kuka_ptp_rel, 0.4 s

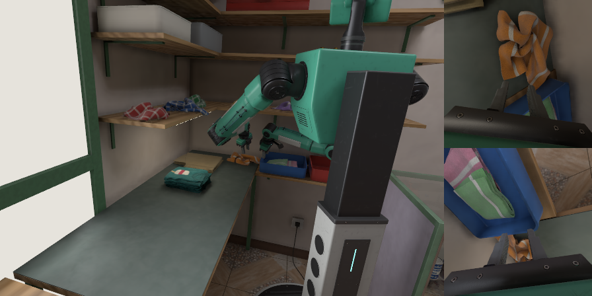R joints 35 -9 -51 69 -6 -83 -1, 650 96 923, 51 -9 -85, -66 60 -46, 35. L joints 43 27 -48 71 46 -59 -111, 752 205 918, 43 -23 -87, 55 -70 46, 34. Torso joints 824. Base. Camera -818 512 1387, 96 -9 -28, -8 -100 5

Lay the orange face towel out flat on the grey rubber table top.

R: PTP_REL {A1 0.25, A2 -0.23, A3 0.14, A4 -0.84, A5 0.11, A6 0.39, A7 -0.11}
L: PTP_REL {A1 0.22, A2 -0.31, A3 -0.01, A4 -0.91, A5 0.28, A6 0.22, A7 -0.51}
SET_base({forward 52.3, left -3.3, turn_left 3.28})
